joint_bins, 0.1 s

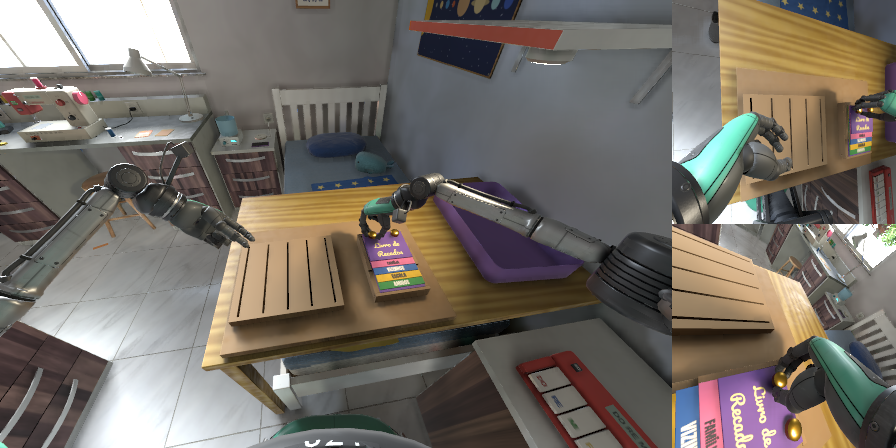R joints 68 42 -76 81 85 -49 -21, 562 -124 86, -1 0 -100, 59 81 -1, 18, tips 14 28 124, 24 61 126, 6 60 126, -10 40 64, -21 39 58. L joints 31 50 -20 99 88 -87 67, 451 193 188, -38 -81 -45, -67 -9 73, 21, tips 11 -37 124, 21 -80 125, 4 -67 125, -10 -40 66, -22 -39 59. Torso joints 335. Base. Head -2 41. Camera 104 -3 557, 73 -2 -69, -3 -100 0

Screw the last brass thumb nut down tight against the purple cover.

120 128 135 140 90 120 182 6 128 128 128 128 128 128 128 128 128 128 128 127 128 128 126 128 128 128 128 128 128 128 56 128 128 128 128 128 128 128 128 128 128 128 128 128 128 128 128 128 128 128 128 128
